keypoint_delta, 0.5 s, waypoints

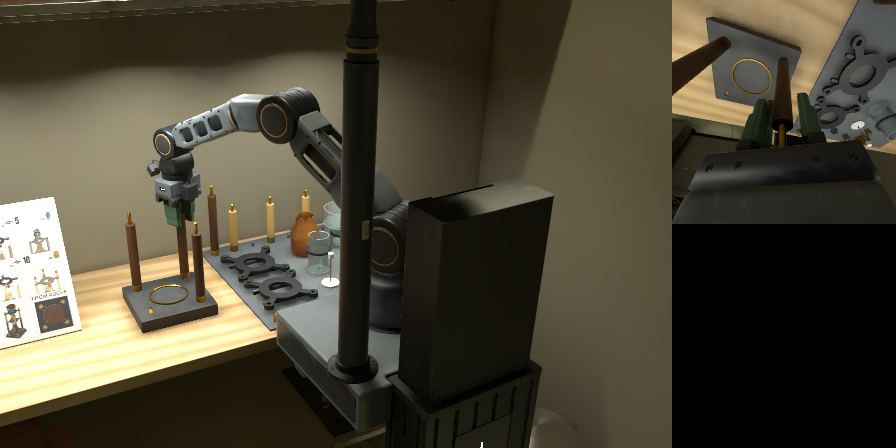R -353 685 1543, 0 100 0, 55 0 83, 32. Base. Camera 880, 1 41 91, 100 -2 0

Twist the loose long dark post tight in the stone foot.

R501499498508500514490500486 B500500500
